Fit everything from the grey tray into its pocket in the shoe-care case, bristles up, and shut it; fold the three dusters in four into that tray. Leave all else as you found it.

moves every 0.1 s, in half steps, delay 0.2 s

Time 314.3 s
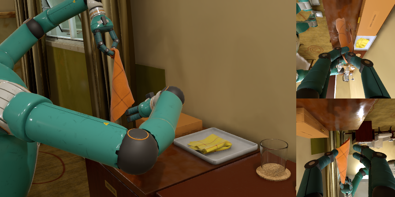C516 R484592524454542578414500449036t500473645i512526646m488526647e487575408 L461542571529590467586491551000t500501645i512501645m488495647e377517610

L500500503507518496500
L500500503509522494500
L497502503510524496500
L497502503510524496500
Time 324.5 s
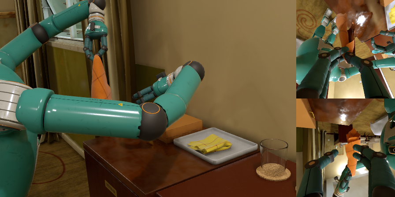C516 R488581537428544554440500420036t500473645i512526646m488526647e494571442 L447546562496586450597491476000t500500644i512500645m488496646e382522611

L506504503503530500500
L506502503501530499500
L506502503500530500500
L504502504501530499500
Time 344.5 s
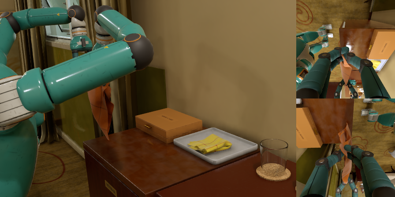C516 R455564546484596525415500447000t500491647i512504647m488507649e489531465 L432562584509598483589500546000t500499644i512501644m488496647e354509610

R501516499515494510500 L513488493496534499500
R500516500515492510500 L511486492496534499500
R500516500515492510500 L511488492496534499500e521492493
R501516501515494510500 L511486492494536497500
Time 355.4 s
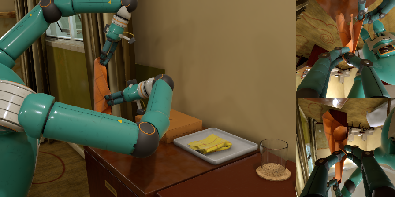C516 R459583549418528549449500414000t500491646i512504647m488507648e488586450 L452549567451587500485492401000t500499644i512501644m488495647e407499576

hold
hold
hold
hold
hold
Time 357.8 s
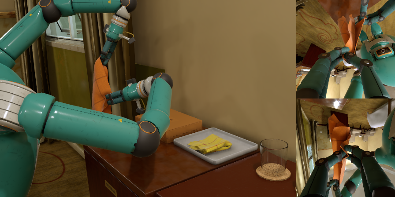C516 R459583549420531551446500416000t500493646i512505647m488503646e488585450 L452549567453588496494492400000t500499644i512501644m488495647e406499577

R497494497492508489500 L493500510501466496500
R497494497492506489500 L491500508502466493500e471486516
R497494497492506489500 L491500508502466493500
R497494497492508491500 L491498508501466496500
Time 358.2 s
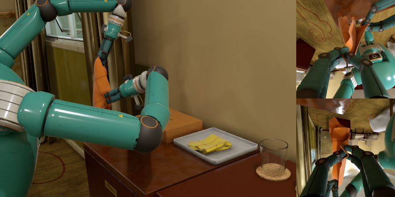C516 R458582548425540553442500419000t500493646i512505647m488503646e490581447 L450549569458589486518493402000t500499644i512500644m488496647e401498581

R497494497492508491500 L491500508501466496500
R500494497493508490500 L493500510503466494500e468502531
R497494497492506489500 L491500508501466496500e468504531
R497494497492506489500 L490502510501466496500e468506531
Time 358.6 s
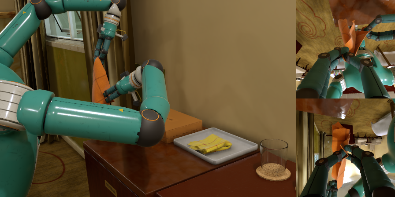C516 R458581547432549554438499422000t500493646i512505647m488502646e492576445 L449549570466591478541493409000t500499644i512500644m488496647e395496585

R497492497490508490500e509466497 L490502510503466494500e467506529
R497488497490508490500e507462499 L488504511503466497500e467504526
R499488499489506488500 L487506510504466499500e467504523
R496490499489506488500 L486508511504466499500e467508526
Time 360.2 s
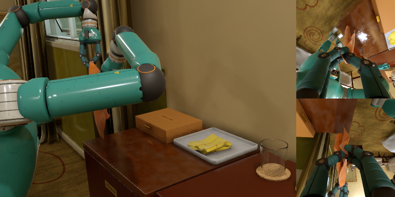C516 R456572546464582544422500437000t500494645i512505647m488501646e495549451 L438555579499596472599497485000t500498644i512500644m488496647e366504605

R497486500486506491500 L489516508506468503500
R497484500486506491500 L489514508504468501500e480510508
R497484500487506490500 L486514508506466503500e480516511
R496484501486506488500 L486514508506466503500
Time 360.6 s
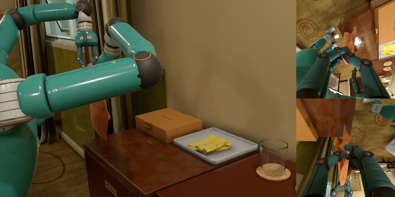C516 R456569546471588538420499441000t500494645i512505647m488501646e493542456 L436557581503597475600498506000t500498643i512500644m488497647e361506607

R496486501485508490500 L487514507504466501500
R496484501486508491500 L489514508504466501500
R497486500487506493500 L489514508504468504500t500475482
R499488501489504491500 L490512507504472504500
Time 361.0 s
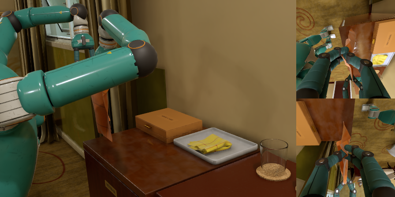C516 R455566546479593530417499445000t500494645i512505647m488501645e491535461 L433560583507598480595499531000t500498643i512500644m488497647e356508609

R499492501490504493500 L493508504504478501500
R497494500 L494504503503486500500e493512507
Rt500530480
R500500500499500499500
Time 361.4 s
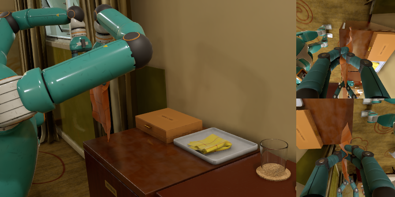C516 R455564546486596523414500448000t500494645i512505647m488501645e488530466 L431563584509598484587500549000t500498643i512500644m488497647e353509609

hold
hold
hold
hold
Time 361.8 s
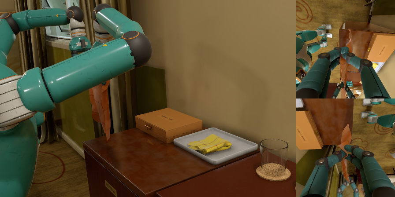C516 R455563546487597522414500448000t500494645i512505647m488501645e488529467 L431563584509598485586500551000t500498643i512500644m488496647e353510610

hold
hold
hold
hold
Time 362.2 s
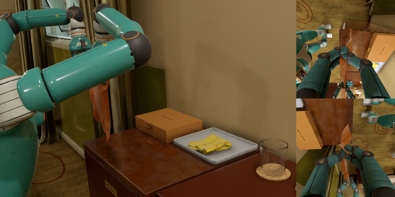C516 R455563546487597522414500448000t500494645i512505647m488501645e488529467 L431563584509598485586500551000t500498643i512500644m488496647e353510610

hold
hold
hold
hold
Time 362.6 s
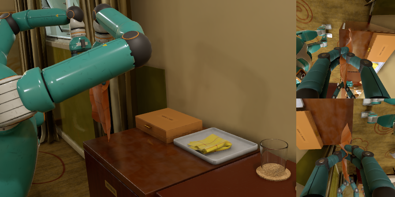C516 R455563546487597522414500448000t500494645i512505647m488501645e488529467 L431563584509598485586500551000t500498643i512500644m488496647e353510610

hold
hold
hold
hold
hold
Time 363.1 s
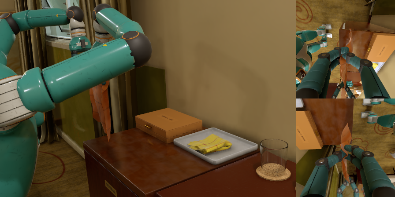C516 R455563546487597522414500448000t500494645i512505647m488501645e488529467 L431563584509598485586500551000t500498643i512500644m488496647e353510610

hold
hold
hold
hold
hold
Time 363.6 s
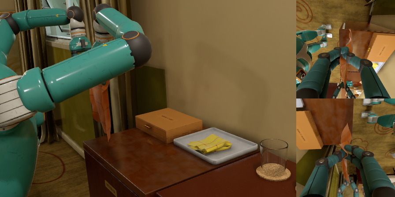C516 R455563546487597522414500448000t500494645i512505647m488501645e488529467 L431563584509598485586500551000t500498643i512500644m488496647e353510610

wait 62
L500502500
R496506496 L494508500500498500500
R490512490 L487514498
R485520484 L479520495
R482526481 L473526492
R485524484 L476524495
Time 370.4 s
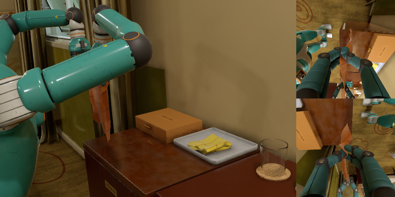C516 R454565545487597522414500448000t500494645i512505647m488501645e488530466 L430565584509598485586500552000t500498643i512500644m488496647e352511611

R489516488 L483518497
R493508493
Re500494494 L496502501
hold
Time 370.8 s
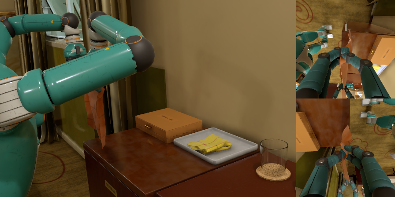C516 R450569542487597522414500448000t500494645i512504647m488501645e489532464 L425569583509598485586500552000t500498643i512500644m488497647e348514612

hold
hold
hold
hold
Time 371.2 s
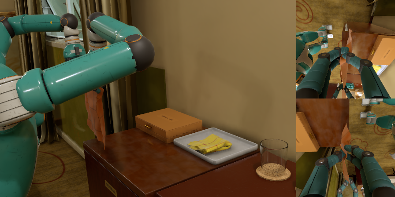C516 R450570542487597522414500448000t500494645i512505647m488501645e489532464 L425570583509598485586500552000t500498643i512500644m488497647e347514612

hold
hold
hold
hold
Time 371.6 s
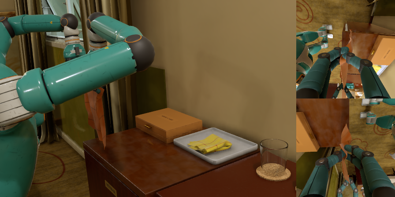C516 R450570542487597522414500448000t500494645i512505647m488501645e489532464 L425570583509598485586500552000t500498643i512500644m488497647e347514612

hold
hold
hold
hold
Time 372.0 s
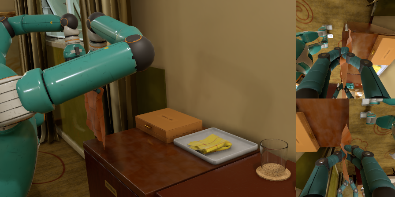C516 R450570542487597522414500448000t500494645i512505647m488501645e489532464 L425570583509598485586500552000t500498643i512500644m488497647e347514612

hold
hold
hold
hold
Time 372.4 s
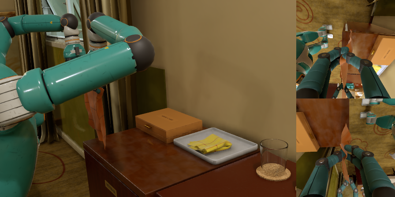C516 R450570542487597522414500448000t500494645i512505647m488501645e489532464 L425570583509598485586500552000t500498643i512500644m488497647e347514612

hold
hold
hold
hold
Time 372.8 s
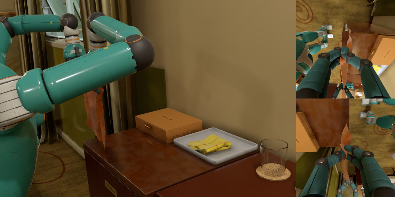C516 R450570542487597522414500448000t500494645i512505647m488501645e489532464 L425570583509598485586500552000t500498643i512500644m488497647e347514612

hold
hold
hold
hold
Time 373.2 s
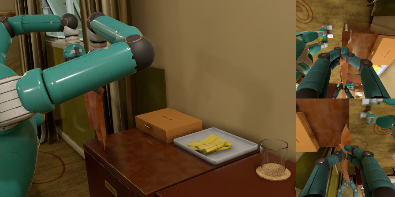C516 R450570542487597522414500448000t500494645i512505647m488501645e489532464 L425570583509598485586500552000t500498643i512500644m488497647e347514612

hold
hold
hold
hold
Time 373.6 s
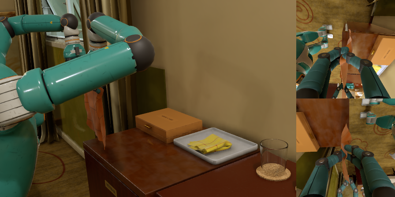C516 R450570542487597522414500448000t500494645i512505647m488501645e489532464 L425570583509598485586500552000t500498643i512500644m488497647e347514612

hold
hold
hold
hold
hold
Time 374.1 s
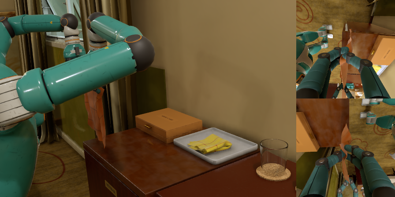C516 R450570542487597522414500448000t500494645i512505647m488501645e489532464 L425570583509598485586500552000t500498643i512500644m488497647e347514612

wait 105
R501502499 L500502503
R500504503 L499504504
R497508506 L496508507
R497512506 L496512507
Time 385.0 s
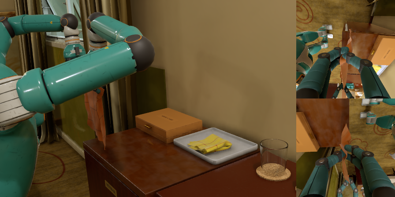C516 R450570542487597522414500448000t500494645i512505647m488501645e489532464 L425570583509598485586500552000t500498643i512500644m488497647e347514612

R500516506 L498516507
R506520506 L504518507
R514522509 L510520510
R520522512 L518522513
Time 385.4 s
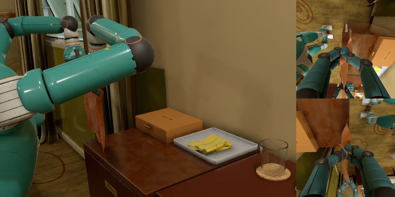C516 R449572543487597522414500448000t500494645i512505647m488501645e489533465 L424572584509598485586500552000t500498643i512500644m488497647e347515612

R527522516 L525524517
R531524518 L529524519
R532526519 L531526520
R531528518501500499500 L531528520
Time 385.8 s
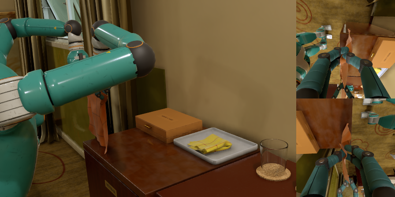C516 R452576545487597522414500448000t500494645i512505647m488501645e489536466 L427576586509598485586500552000t500498643i512500644m488497647e350515613

R531528518503500497500 L529528519501498499500
R529528516503500497500 L528530517503498497500
R531528518503500497500 L527530519504500496500e521500499
R529530516501500496500 L529530519503500494500e521500499
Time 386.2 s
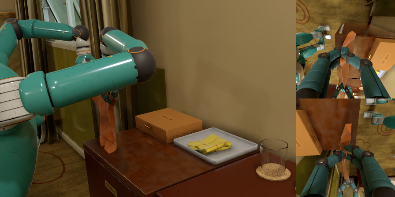C516 R459583549487597523414501448000t500494645i512505647m488501645e490540467 L434583590509598485585500552000t500498643i512500644m488497647e356516613

R529532516503500494500 L529528519503500494500
R529532516503500494500 L527530519503500494500
R529530516503502494500 L527532519503498494500
R529530516503502494500 L528532517503498494500
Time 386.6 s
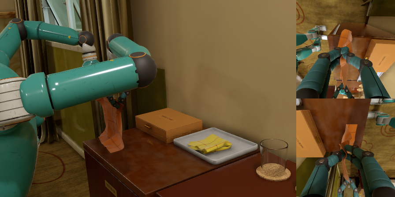C516 R465589553490597524415504448000t500494645i512505647m488501645e490544468 L440589594512598487586496552000t500498643i512500644m488496647e361517613

R529532516503500494500e500510503 L528532517503500494500
R529532516504500493500 L527532519503500494500
R528530515504500493500 L525532517506500494500
R528530515504500496500 L527532519504500493500
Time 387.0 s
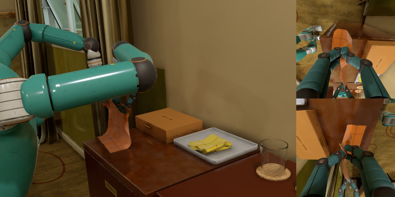C516 R471596557493596526415508449000t500494645i512505647m488501645e490547469 L446596597516598489585492552000t500498643i512500644m488496647e365519614

R529530516504500496500 L527532519503498494500
R529530516503500494500 L527530519503498494500
R529528516503500494500 L528526517503500494500
R528526515503502494500 L525524517504500496500
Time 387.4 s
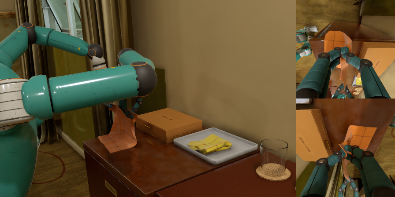C516 R477602560497596529415513449000t500494645i512505647m488501645e490550470 L451603601520598491585488552000t500498643i512500644m488496647e370522614

R521520510 L518518513e518502496
R514510506 L511512509503500497500
R508504503501500499500 L506504506
hold
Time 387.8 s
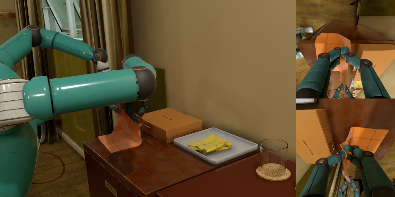C516 R482608563500595530415516449000t500494645i512505647m488501645e489553471 L456608604522597494584484551000t500498643i512500644m488496647e374524614

hold
L501500501
hold
hold
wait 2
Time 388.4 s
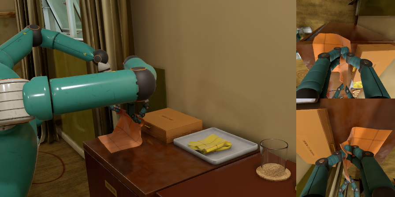C516 R483608564501595531415517449000t500494645i512505647m488501645e489553471 L457608604523597494584483551000t500498643i512500644m488496647e375524614

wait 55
R497500494501502499500 L500500500499502499500
R492500489501506496500 L500500497500506497500
R482504481503510494500 L500502492503510494500
R475506477502514493500 L500504489503514492500
R469510474503514492500 L492508486504512490500
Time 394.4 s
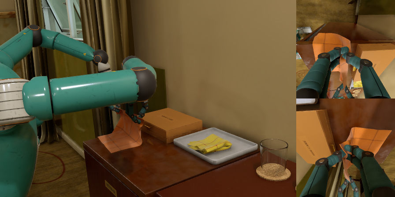C516 R482608563502595531415518451000t500494645i512505647m488501645e489553470 L457609604524597494585482549000t500498643i512500644m488496647e375524614

R465512475504510490500 L482512484504510490500
R462518478504504490500e504498490 L472516483504506490500
R462520481504502490500 L465520484504502490500
R464520482504500490500 L463522485504500490500
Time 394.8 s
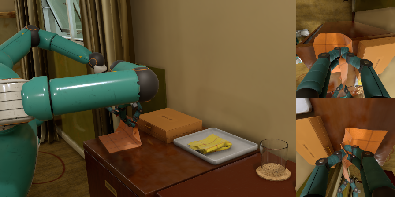C516 R476610558511593534412525459000t500494645i512505647m488501645e491553467 L456610601529595495588475541000t500498643i512500644m488496647e371524615

R465522484503500492500 L463522485504500490500
R468528484503500492500 L465526487504500490500
R468530484503500492500 L468528487504500490500e474508505
R471528487503500492500 L471528487503500492500e477510505
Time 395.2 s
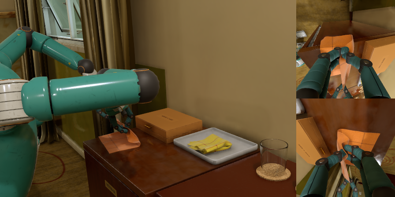C516 R468615554518591537414533461000t500494645i512505647m488501645e491554466 L449615597536593498586468540000t500498643i512500644m488496647e364525616

R473526487504500493500 L472526488503500492500e482512504
R478524488503500494500 L475526491503502494500
R482520490501500496500 L482520493501502496500
R485520493501500496500 L483520494501500496500
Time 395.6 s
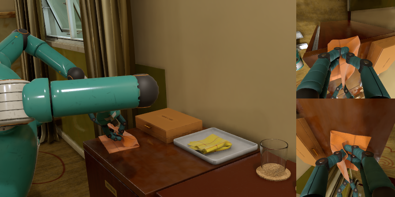C516 R462621551524589539416539462000t500494645i512505647m488501645e490558468 L442621594542591500583461539000t500498643i512500644m488496647e359528617

R486518494 L486518494
R489514494 L489514497
R493510496501500499500 L493508498
hold
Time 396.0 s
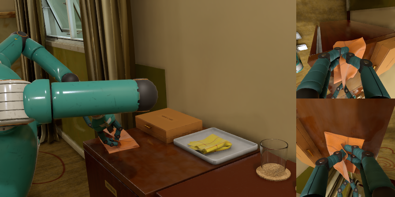C516 R458625550526588540417542462000t500494645i512505647m488501645e489561469 L439625593545589501582458538000t500498643i512500644m488496647e357530618

L500502500501500499500
hold
hold
hold
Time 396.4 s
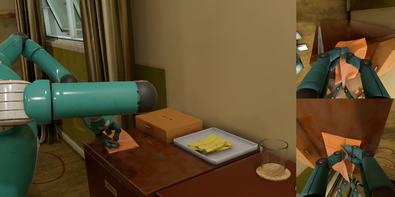C516 R457626549527587541418543463000t500494645i512505647m488501645e489562469 L438626592545589501582458538000t500498643i512500644m488496647e356531618

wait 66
Rt500526483i500477486m500483489 Lt500479485i500515491m500521487
Rt500510493i500492494m500497496 Lt500496495i500501497m500506494
Rt500491499i500509498m500514500 Lt500517501i500485501m500489498
Rt500483501i500515499m500519501 Lt500520502i500481502m500484499
Rt500481502i500517500m500519502 Lt500527504i500476504m500484500
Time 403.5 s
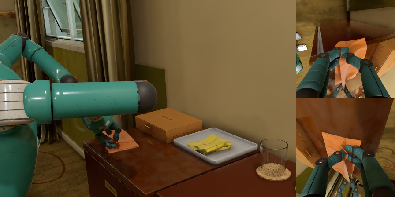C516 R457626549527587541418543463000t500494644i512506647m488503645e489562469 L438626592545589502582458538000t500498642i512499643m488495647e356531618

Rt500489502i500511501m500511502 Lt500523504i500479504
Ri500504501m500504501 Lt500509501i500493501m500496500
Rt500501500 Lt500500501i500500501m500501500
Ri500499500m500499500 Lt500496500i500503500
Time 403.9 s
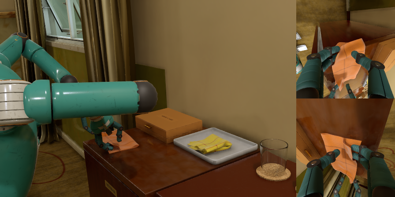C516 R457626549527587541418543463027t500477646i512521646m488521646e489562469 L438626592545589502582458538027t500523645i512478646m488478646e356531618

hold
hold
Li500501500
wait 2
R499498499t500499500i500501500m500501500 L497498500t500501500i500499500m500498501
R494496497t500493500i500507500m500507500 L494496497t500510500i500490500m500490501
R489492494 L489492494t500517500i500483500m500483500
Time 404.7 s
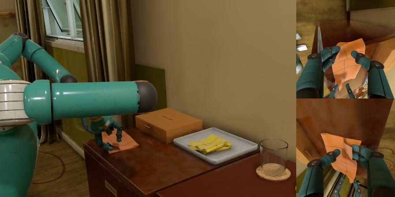C516 R457626549527587541418543463026t500478646i512521647m488521647e489562469 L438626592545589502582457538026t500522646i512479647m488479646e356531618

R486488491 L486488491
R480482488 L482484490
R478478485 L476480490
R475474483 L472476491
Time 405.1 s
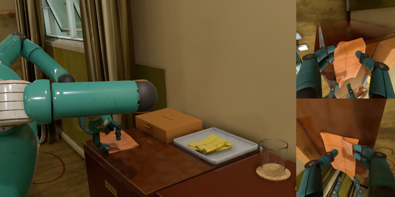C516 R455624548527587541418543463038t500472646i512527647m488527647e489561469 L436624591545589502582457538054t500536646i512465647m488466647e354531618

R475468477 L470472492499502499500
R478466477 L473474498497504497500
R483470477497500500500 L477480502497508494500
R492478477496498501500 L486490511499512487500
